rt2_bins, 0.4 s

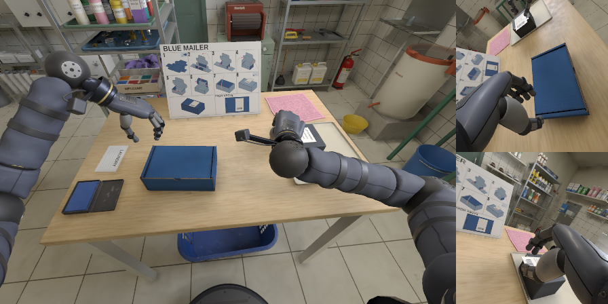R 545 -184 156, 57 -6 -82, 73 -42 54, 25, tips 15 27 124, 24 68 126, 7 67 125, -10 40 66, -21 39 60. L 547 201 158, -2 7 -100, -24 97 7, 41, tips 15 -19 124, 21 -75 125, 4 -75 125, -12 -75 121, -28 -77 109. Base. Camera 130 -7 532, 67 -5 -74, -8 -100 0

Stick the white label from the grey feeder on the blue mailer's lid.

0 132 116 107 84 89 97 192 128 125 129 128 127 129 128 129 129 128 128 128 128 128 128 129 129 129 129 127 126 147 128 128 128 128 128 128 128 128 128 128 128 128 128 128 128 128 128 128
